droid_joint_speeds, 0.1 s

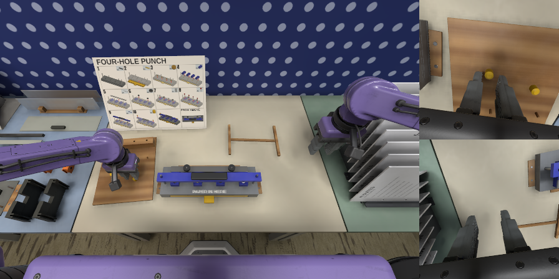R joints 151 71 23 124 -54 -89 67, 409 -325 217, 1 0 -100, 0 100 0, 37. L joints 94 67 55 119 -85 -73 76, 397 280 51, 0 0 -100, 0 100 0, 23. Torso joints 815. Base. Head 0 57. Camera 120 0 717, 54 0 -84, 0 -100 0

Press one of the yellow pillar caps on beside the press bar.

[-0.01, -0.01, 0.00, 0.00, 0.00, 0.01, 0.00, 0.61, -0.14, -0.12, -0.05, -0.13, -0.15, 0.20, -0.02, 0.75, 0.000, 0.000, 0.000, 0.00, 0.00, 0.00]
